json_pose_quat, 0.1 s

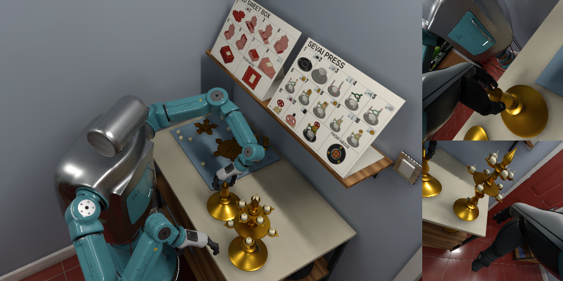R 462 -194 248, 0 0 -100, 90 43 0, 96, tips 15 -12 123, 21 106 124, 4 106 125. L 449 170 152, 0 1 -100, 84 54 0, 37, tips 16 -21 125, 24 -73 125, 6 -73 125. Base. Camera 697 -719 1347, -23 67 -71, 95 32 -1
{"right": {"position": [0.462, -0.194, 0.248], "rotation": [0.000, -0.533, -0.846, 0.001], "gripper": 0.096, "thumb": [0.015, -0.012, 0.123], "index": [0.021, 0.106, 0.124], "middle": [0.004, 0.106, 0.125]}, "left": {"position": [0.449, 0.170, 0.152], "rotation": [0.003, -0.479, -0.878, -0.002], "gripper": 0.037, "thumb": [0.016, -0.021, 0.125], "index": [0.024, -0.073, 0.125], "middle": [0.006, -0.073, 0.125]}, "base": [0.000, 0.000, 0.000]}

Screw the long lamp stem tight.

{"right": {"position": [0.461, -0.194, 0.248], "rotation": [0.000, -0.533, -0.846, 0.002]}, "left": {"position": [0.449, 0.170, 0.153], "rotation": [0.000, -0.252, -0.968, -0.001], "thumb": [0.015, -0.021, 0.125], "middle": [0.006, -0.072, 0.125]}}
